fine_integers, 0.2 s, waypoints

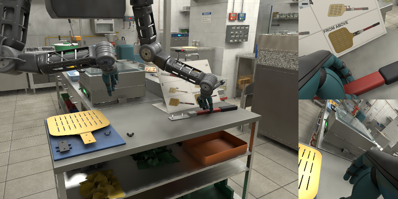R 149 23 208, -11 12 -99, -86 49 15, 36, tips 15 21 124, 23 72 126, 6 72 125, -10 40 66. L 216 591 21, 16 31 -94, 98 -19 10, 22, tips 15 -28 124, 24 -65 125, 7 -65 125, -10 -41 58. Base. Camera 1094 -365 484, -81 51 -30, 53 85 -1
14879,2306,20773,15463,-26856,-2495,3605,1473,2123,12434,2323,7216,12585,647,7239,12527,-996,4035,6594,21647,59105,2146,-22724,-19084,-4880,2245,1503,-2772,12408,2374,-6486,12538,683,-6549,12483,-1001,-4114,5753,0,0,0

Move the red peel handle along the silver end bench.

14894,2304,20777,15463,-26856,-2495,3621,1460,2155,12456,2322,7235,12588,645,7257,12532,-995,4034,6603,21971,59610,2846,-22745,-19089,-4902,746,1800,-5471,11407,2155,-5026,12083,594,-5219,11971,-998,-4134,5713,-1,0,2
